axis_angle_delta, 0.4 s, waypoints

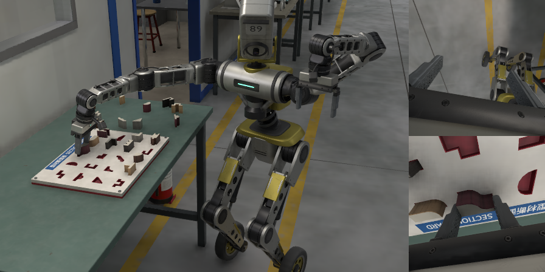R 615 -416 46, 7 -21 -98, 94 35 -1, 53. L 302 385 294, 0 0 -100, 0 -100 0, 110. Base. Camera 1714 1011 907, -72 -55 -42, -60 80 -1

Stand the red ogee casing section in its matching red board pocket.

right position: 0.0 0.0 -0.5; gripper: 4.3
base: -0.1 0.0 0.0
